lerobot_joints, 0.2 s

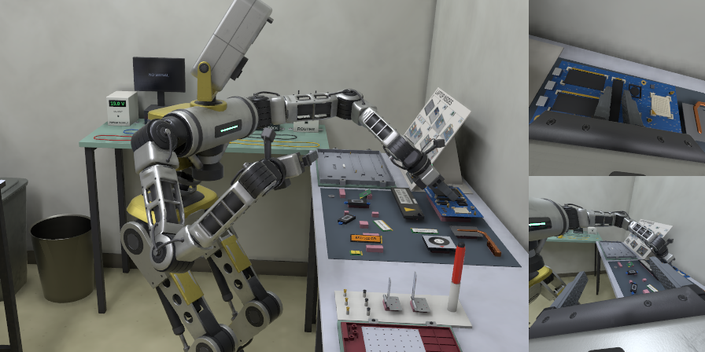R joints 34 24 -6 110 -62 88 -62, 367 -81 1010, -22 97 -8, 90 23 36, 110. L joints 97 49 -111 86 -136 63 87, 632 378 848, 64 41 -65, 54 -84 0, 19. Torso joints 282. Base. Camera 1055 -1197 1415, -54 78 -32, 82 57 2
{"right_j1.pos": 34.3, "right_j2.pos": 24.4, "right_j3.pos": -6.1, "right_j4.pos": 110.3, "right_j5.pos": -62.0, "right_j6.pos": 88.3, "right_j7.pos": -61.9, "right_grip.pos": 100, "left_j1.pos": 97.2, "left_j2.pos": 49.3, "left_j3.pos": -110.6, "left_j4.pos": 85.7, "left_j5.pos": -135.7, "left_j6.pos": 63.3, "left_j7.pos": 87.0, "left_grip.pos": 18, "t1.pos": 281.5, "forward.pos": 0.0, "left.pos": 0.0, "turn_left.pos": 0.0}

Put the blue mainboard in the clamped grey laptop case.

{"right_j1.pos": 34.3, "right_j2.pos": 24.4, "right_j3.pos": -6.1, "right_j4.pos": 110.3, "right_j5.pos": -61.9, "right_j6.pos": 88.3, "right_j7.pos": -61.9, "right_grip.pos": 100, "left_j1.pos": 98.3, "left_j2.pos": 51.6, "left_j3.pos": -110.1, "left_j4.pos": 94.8, "left_j5.pos": -137.6, "left_j6.pos": 69.1, "left_j7.pos": 91.1, "left_grip.pos": 13, "t1.pos": 281.6, "forward.pos": 0.1, "left.pos": 0.0, "turn_left.pos": 0.0}
